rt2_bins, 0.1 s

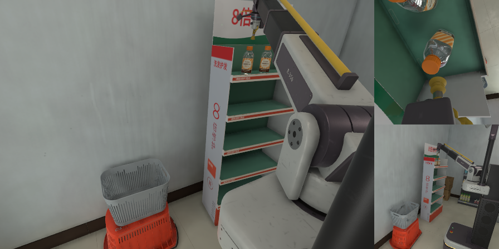R 775 -459 1339, 21 -13 -97, -93 28 -24, 40. Camera -83 390 1362, 80 -42 -43, -46 -89 1

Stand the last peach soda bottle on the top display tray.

0 113 133 134 127 126 128 0
